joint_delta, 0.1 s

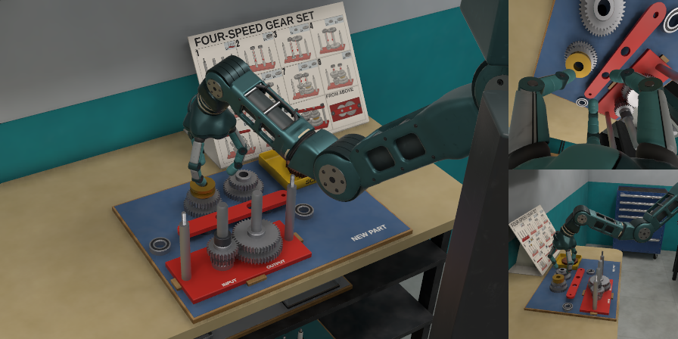R joints -52 39 74 -11 -75 -164, 444 427 128, -1 -1 -100, -82 -57 1, 60, tips 0 -40 152, 33 19 152, -33 19 152. Torso joints 758. Base. Camera -778 336 989, 82 0 -58, 2 -100 2

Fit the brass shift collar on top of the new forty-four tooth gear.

R507531399499579516506t500499500i503502501m497502501 B500500500
